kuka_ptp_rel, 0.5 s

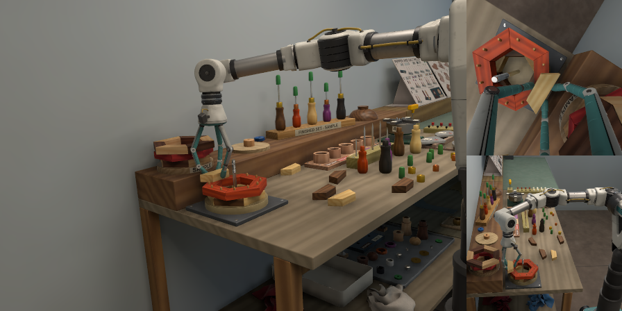R joints 92 13 -102 41 -78 82 -145, 710 -46 90, 0 5 -100, 99 -14 -1, 38, tips 0 -31 199, 19 12 198, -18 12 198. Torso joints 380. Base. Camera -88 832 403, 62 -75 -22, -78 -62 -7

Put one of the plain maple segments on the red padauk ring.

PTP_REL {A1 2.61, A2 2.40, A3 0.60, A4 4.35, A5 0.26, A6 1.96, A7 1.69}
GRIP(49.2)
SET_thumb({thumb_x 0.0, thumb_y -8.8, thumb_z 0.6})
SET_index({index_x 7.4, index_y 5.9, index_z 0.2})
SET_middle({middle_x -7.8, middle_y 6.2, middle_z 0.5})
